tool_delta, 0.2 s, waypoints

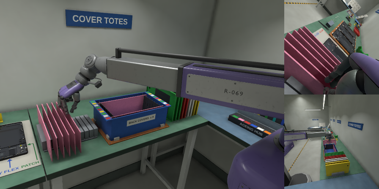R -277 415 755, -7 99 10, -83 0 -56, 6, tips 15 37 122, 23 58 122, 6 58 123, -8 31 79, -18 32 70. Base. Camera 539, 3 38 92, 100 -9 0

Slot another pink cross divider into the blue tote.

R499500511500500500498t500502500i500499500m500498500r500500500l500500501 B500500500
